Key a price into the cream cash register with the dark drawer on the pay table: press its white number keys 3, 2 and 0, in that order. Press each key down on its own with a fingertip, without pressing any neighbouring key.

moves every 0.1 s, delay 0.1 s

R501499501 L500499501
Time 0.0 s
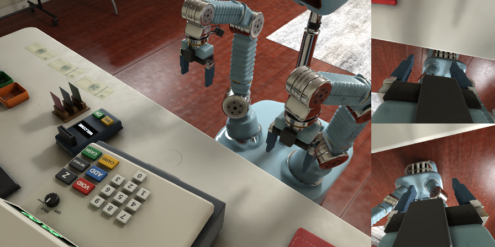C543 R512675490500600500427500569094e559652544 L568675401500600500427500569094e625657439

R501497501 L501496501
R501491501e500492500 L501491501e500492500
R500483500e500484500 L501483500e500484500
R500475500e499477500 L500475500e499477500
R500470500e497476499 L500469500e496476500
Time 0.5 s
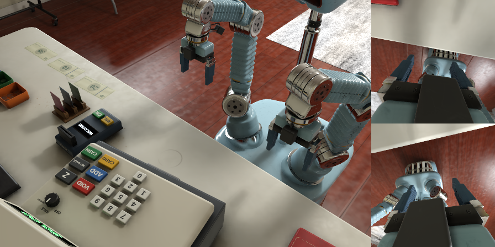C543 R512671490500600500427500569094e558648544 L568671401500600500427500569094e625652439

R500470501e497475499 L500470501e497475501
R500471501e498475499 L500471501e498475501
R501473501e499475500 L500473501e500475501
R501473501e500475500 L501473501e500475500
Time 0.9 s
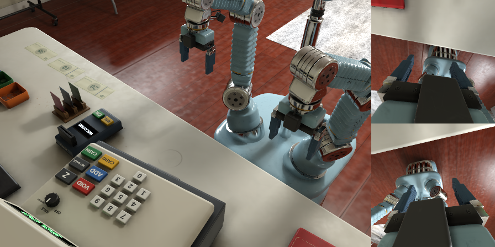C543 R512660490500600500427500569094e558638543 L568660401500600500427500569094e624643439

R501474501e500476500 L501474501e501476500
R500475501e500476500 L501475501e501476499
R500475501e500476500 L500475500e500476499
R500478501e501476500 L500477500e502476498
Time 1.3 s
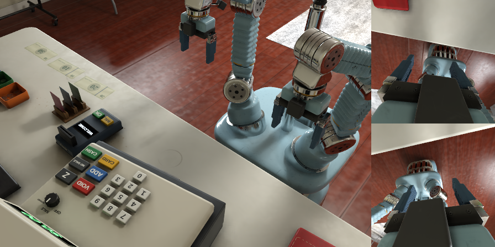C543 R512650490500600500427500569094e558628544 L568650401500600500427500569094e624633439

R501484500e503479501 L500483501e504479499
R501492500
hold
hold
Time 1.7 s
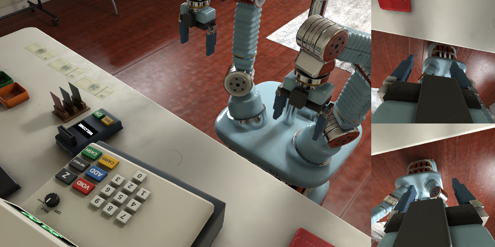C543 R512645490500600500427500569094e559623544 L568646401500600500427500569094e625628439

hold
hold
L499498500499500501460
L489497498497501503460
L476497495495501506460
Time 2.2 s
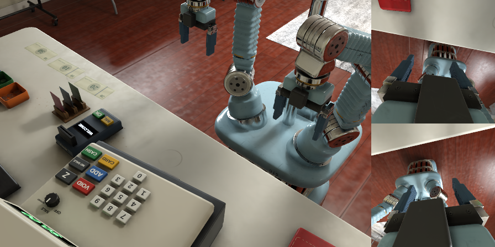C543 R512645490500600500427500569094e558623544 L567645401499600499427500569086e625628439

L459496492492502509460
L446497489489503512460
L439496488487503514460
L437497488487503515464
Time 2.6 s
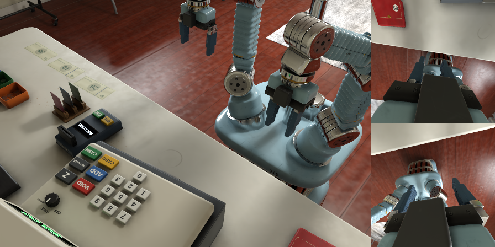C543 R512645490500600500427500569094e558623544 L551645398487599489430499571028e616629438

L437497487487503515500
L437498487487504515500
L437498487486504515500
L437498488486504516500
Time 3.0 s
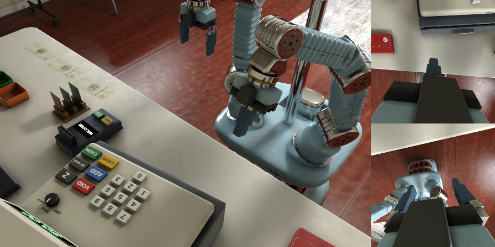C543 R512645490500600500427500569094e559623544 L527644393468591474433498574000e606632438

L437498488486503516500
L436499487486503516500
L437500488486503515500
L438501488487504515500
